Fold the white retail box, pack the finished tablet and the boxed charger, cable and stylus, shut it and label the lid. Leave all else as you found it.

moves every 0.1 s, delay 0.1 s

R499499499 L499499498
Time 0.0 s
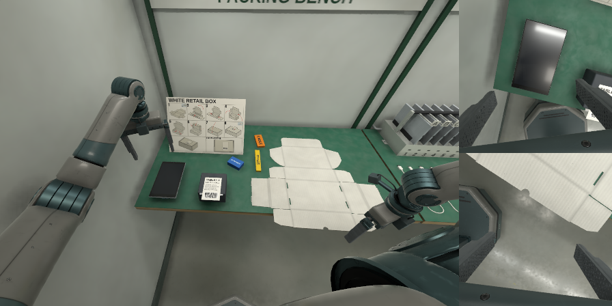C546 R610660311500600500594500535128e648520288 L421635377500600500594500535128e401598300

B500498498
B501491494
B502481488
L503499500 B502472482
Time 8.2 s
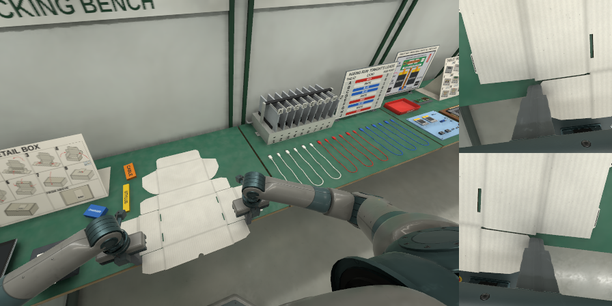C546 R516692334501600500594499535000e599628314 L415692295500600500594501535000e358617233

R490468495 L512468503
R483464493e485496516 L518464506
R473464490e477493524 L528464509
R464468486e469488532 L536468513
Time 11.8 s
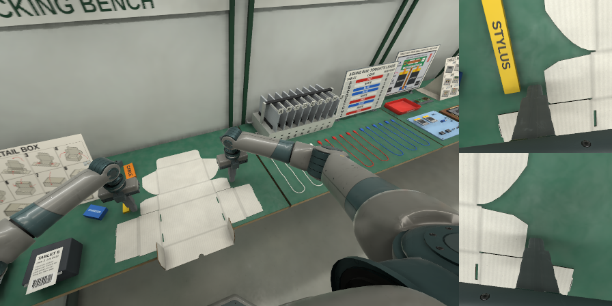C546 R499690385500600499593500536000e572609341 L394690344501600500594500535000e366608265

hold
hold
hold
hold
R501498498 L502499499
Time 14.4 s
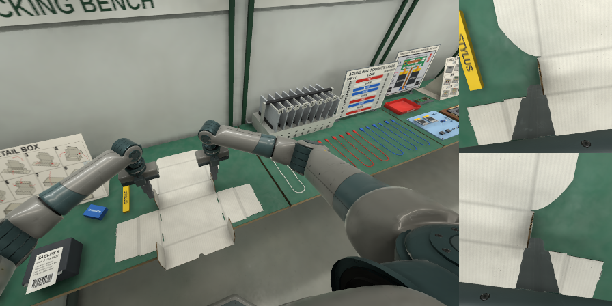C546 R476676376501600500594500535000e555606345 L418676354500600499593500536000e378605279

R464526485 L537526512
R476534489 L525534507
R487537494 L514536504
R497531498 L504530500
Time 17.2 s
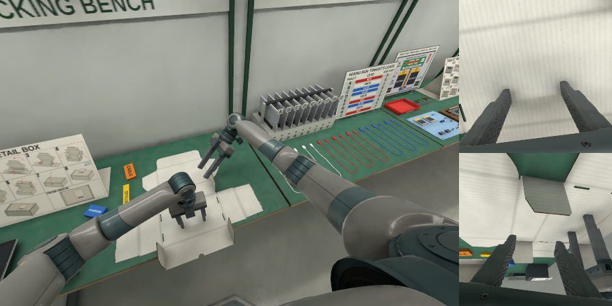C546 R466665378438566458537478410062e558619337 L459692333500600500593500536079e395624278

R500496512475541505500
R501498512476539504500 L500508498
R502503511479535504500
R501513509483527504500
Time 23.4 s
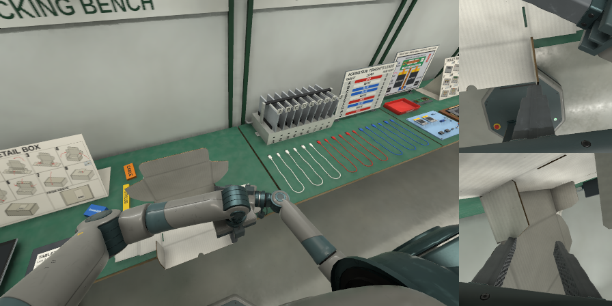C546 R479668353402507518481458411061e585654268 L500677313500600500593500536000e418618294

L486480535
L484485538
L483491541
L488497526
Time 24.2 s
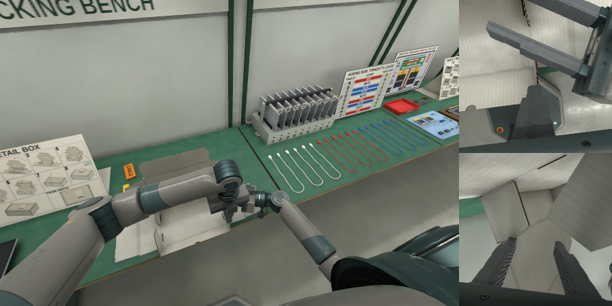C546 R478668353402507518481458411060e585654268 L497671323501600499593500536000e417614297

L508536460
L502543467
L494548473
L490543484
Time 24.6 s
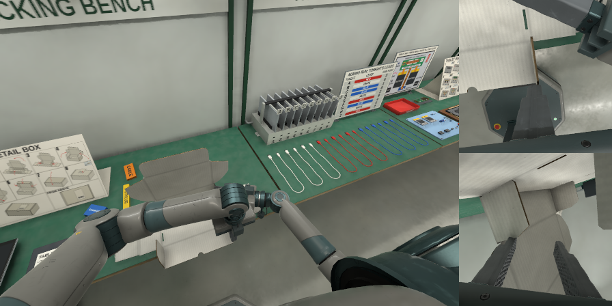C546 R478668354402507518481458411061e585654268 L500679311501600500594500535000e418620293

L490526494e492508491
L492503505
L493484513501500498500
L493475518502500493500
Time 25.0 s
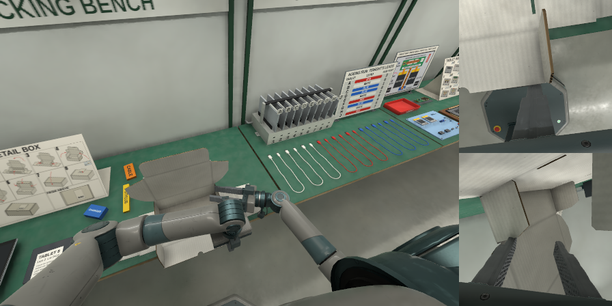C546 R479668353402507518481458411060e585654268 L498689308500600500593500536000e415623289

L491474523505500487500
L489477528508500482500
L487482533509500482500e457501480
L484486538508499486500
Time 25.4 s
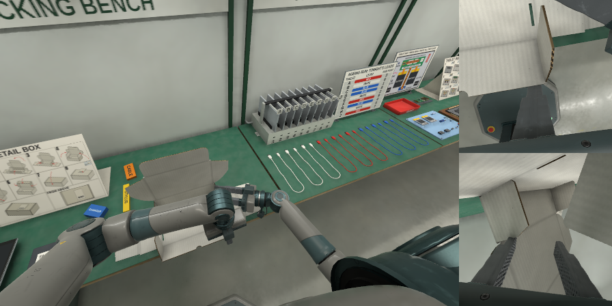C546 R478668354402507518481459411061e585654268 L496681312512599501593488535000e407622288

L484491540
R499509497501499498500 L486495534503499496500
R499510496509498498500 L491498523
R499511495517498498500
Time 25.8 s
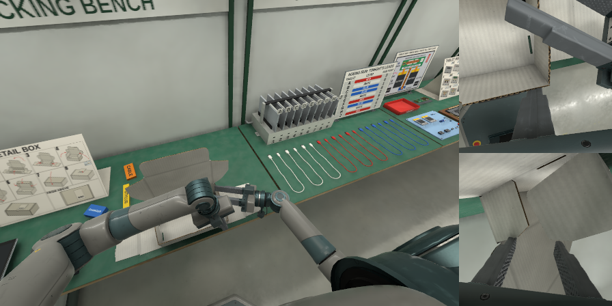C546 R479668354402507518481460410061e585654267 L492677325524597508590474534000e398620284

R499512495522498499500
R499512496525499499495
R499512497525499499500
R498511497521499499500
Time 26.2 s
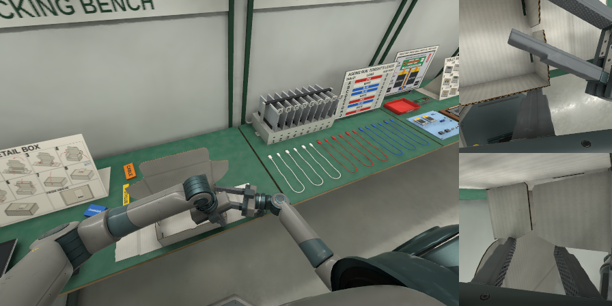C546 R479669352402501518482485403056e580656264 L491677326525597509590474534000e398620284

hold
R498507497505499498500
L499500499
hold
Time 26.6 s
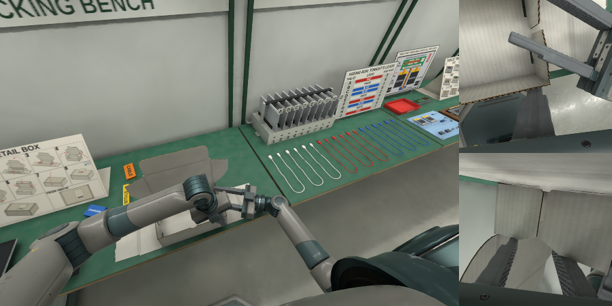C546 R479670352401499517483499401055e578656263 L491677326524597509590474534000e398620284

hold
hold
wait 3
L499500499
hold
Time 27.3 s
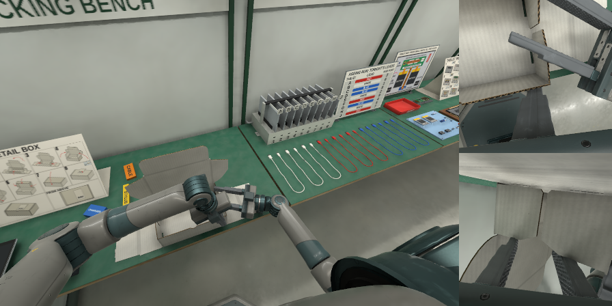C546 R478670352401500517483499401055e579656264 L491677326524597509590474534000e398620284

hold
L489499483499500501500
L476500468499500502500
L459501461498500504500
L446502464498500505500e457493475
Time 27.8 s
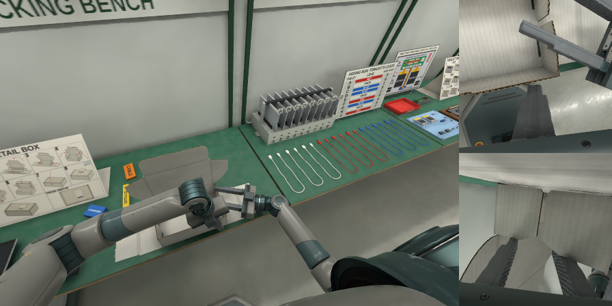C546 R478670352401500517483499401055e578656264 L485677319523597508591476535000e392621279

L437502470497500507500
L433502474497500508500
L431502475497500508500
L431502476497500508500
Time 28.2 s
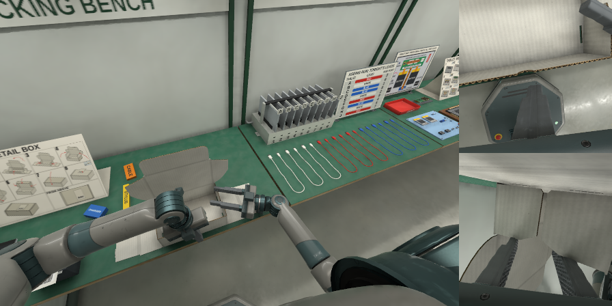C546 R479670352401500517483499401055e579656264 L465678309515599506592484535000e378617270

L431502475497500508500
L431502476497500508500e457478468
L431503478497500507500e459476467
L431503482497500507500e461474467
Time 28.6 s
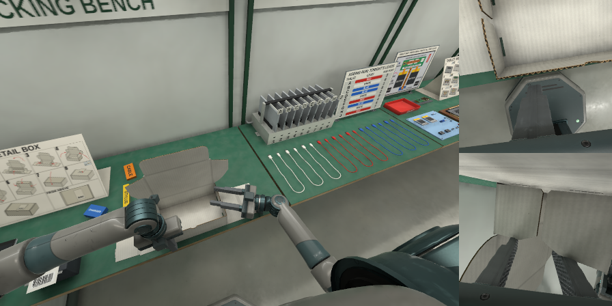C546 R479670352401500517483499401055e579656264 L442679302507600503593493536000e364611259

L432503488497500506500
L433503494498500505500
L433504503
L433505510499500502500
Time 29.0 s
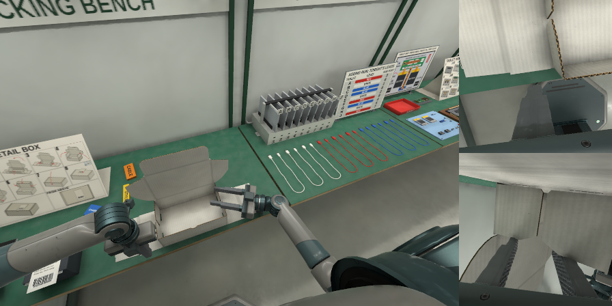C546 R479670352401500517483499401055e579656264 L421681299501600500593499536000e353603248

L433506516
L433506520
L434506522
L435507522e488483489
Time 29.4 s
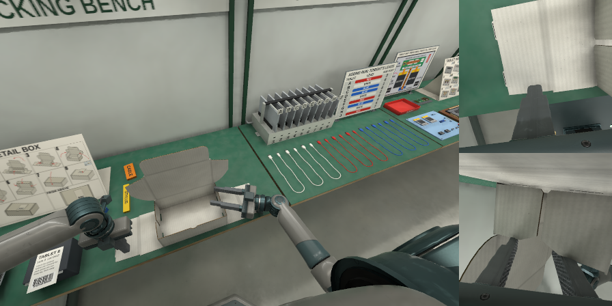C546 R479670352401500517483499401055e579656264 L399683305501600499593500536000e347596241

L443514519
L454521515
L471519509
hold
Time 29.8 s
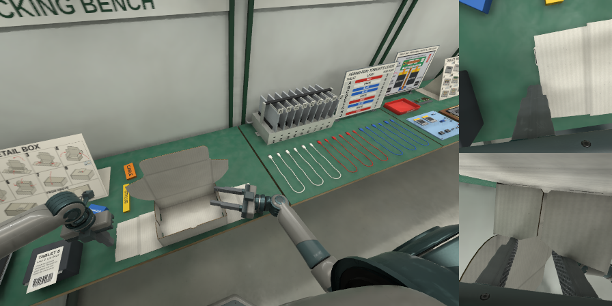C546 R479670352401500517483499401055e579656264 L384687310501600499593499536000e345593239

hold
hold
hold
hold
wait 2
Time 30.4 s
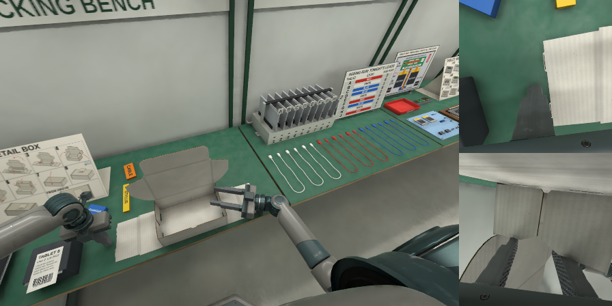C546 R479670352401500517483499401055e579656264 L381689310500600500593500536000e345594239

L502499500
hold
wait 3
L503507502
L506513503501501501500
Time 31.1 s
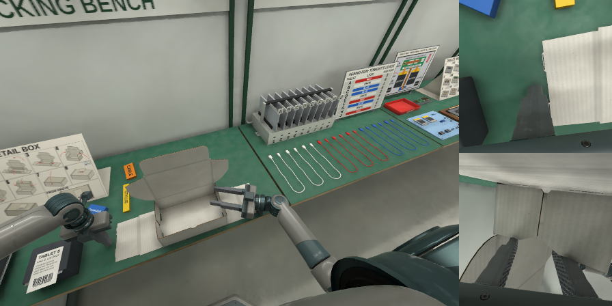C546 R479670352401500517483499401055e579656264 L382689310500600500593500536000e345594239

L509513504
L511507504
L509501503
L508500502
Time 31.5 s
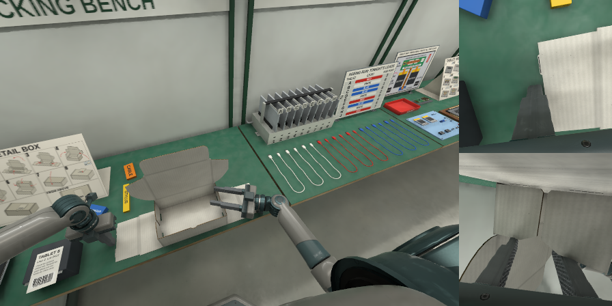C546 R479670352401500517483499401055e579656264 L384692312499600500594501535000e347597241

L506497501
L505494501
L505489501
L506483501
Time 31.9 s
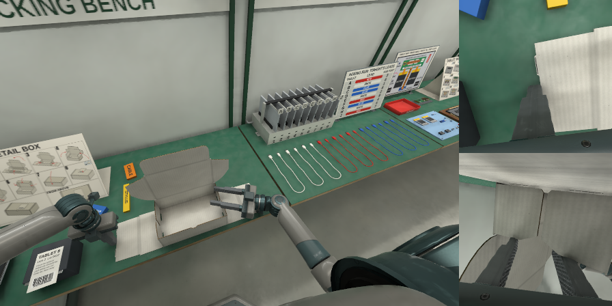C546 R479670352401501517483499401055e579656264 L385692312499600500594501535000e348597241

L510476503501500496500
L515471505503500493500
L522470507509500487500
L527473509515499481500
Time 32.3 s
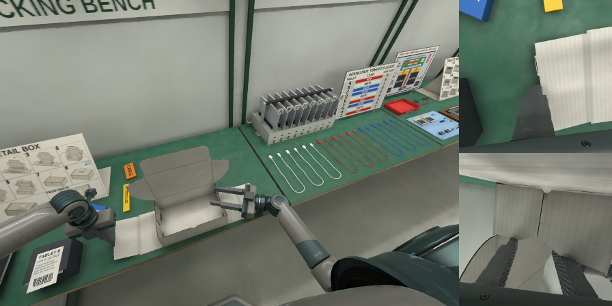C546 R479670352401501517483499401055e579656264 L386686312501600501594499535000e346594241

L533478511522498476500e486492455
L537484513526496472500
L533499520528494472500
L520514527527492474500
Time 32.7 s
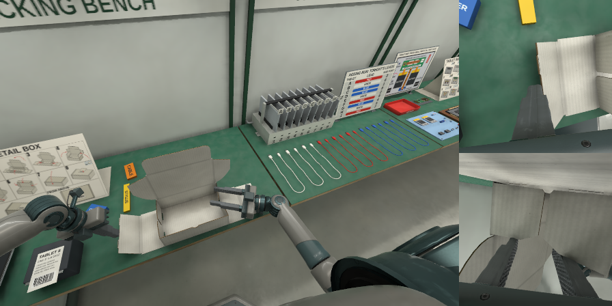C546 R479670352401500517483499401056e579656264 L394679316522595520590472534000e342592229

L508528531523492483500
L501535531518492491500
L500523526512494497500
L503507519506496499520
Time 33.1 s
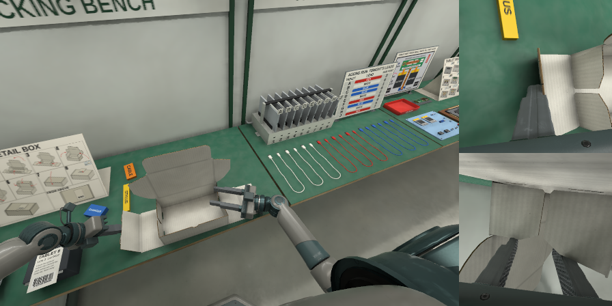C546 R479670352401500517483499401056e579656264 L398685324539580546578445530000e344598221

L505492512
L508481509501499500533
L511474508502500498500
L518472507503500494516
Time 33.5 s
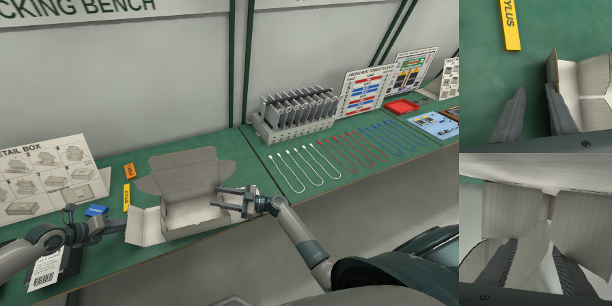C546 R479670352401501517483499401057e579656264 L397685329538578550577443530044e345600221

L522476508504500492500
L527479510504499491500
L534482514505498492500e504506508
L540484516506497494500e508513510
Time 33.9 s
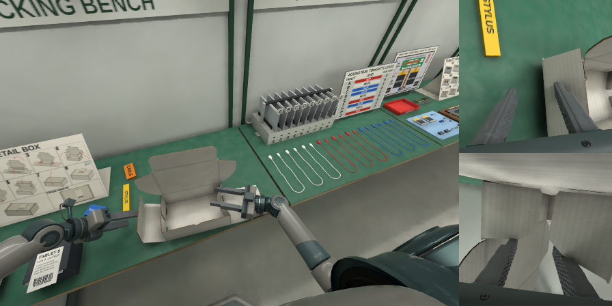C546 R479670352402501517483499402056e579656264 L404676331544572553572436527060e344599222

L544487518507495498500e514524509
L545490517508493501497
L541493516508491504500
L535497514509490506500
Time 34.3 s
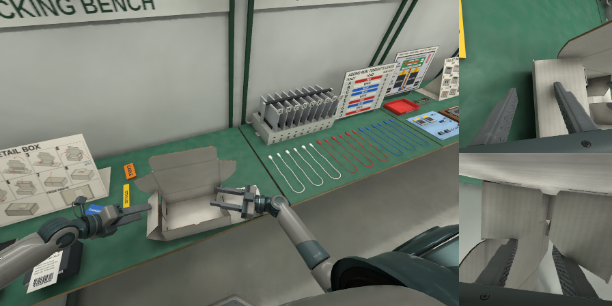C546 R479671352401501517483499401056e579656264 L415673336544567560569432525057e348605224

L525503512510489511500
L514510509510487518500
L505514506509487526500
L499514503508487533497
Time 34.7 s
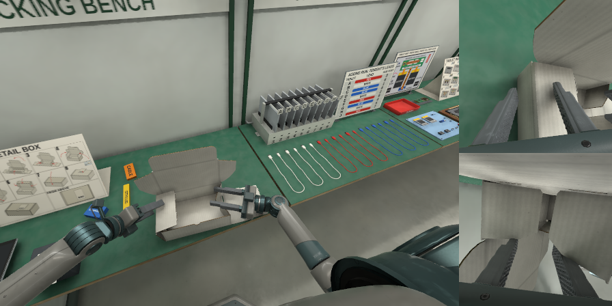C546 R479671352401501517483499401056e579656264 L425673340530564570573437526057e358621222

L496513502506489540500e550545510
L495513502504491544489e549539518
L492521502501493545500e545532522
R501506499501500500500 L487532501498495541485e539525520
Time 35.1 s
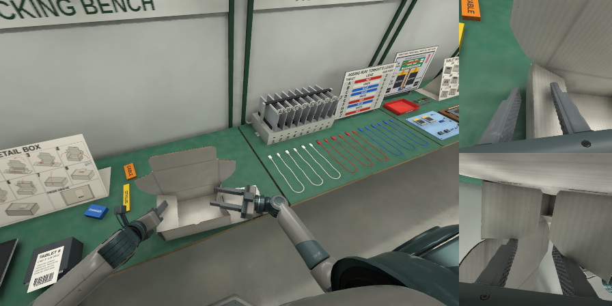C546 R478671353402500517483499402055e577656265 L425674342493560580590469531049e376638226

L485540501495496530500e527517514
L479547499492497520494
R496503504499500499500 L496504504499500499500
hold
